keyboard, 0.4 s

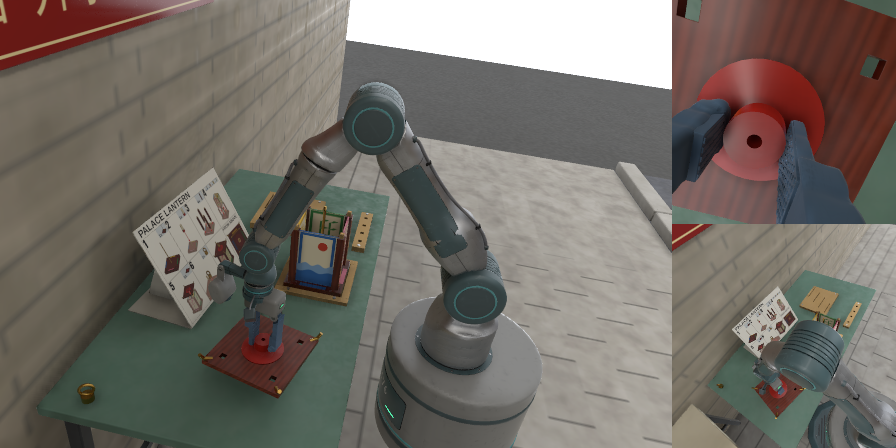R -94 872 901, -1 100 -1, -91 0 40, 39. Base. Camera 985, 6 51 86, 99 -11 0

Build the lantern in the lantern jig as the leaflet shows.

> d31 r60 w81 e18 x10
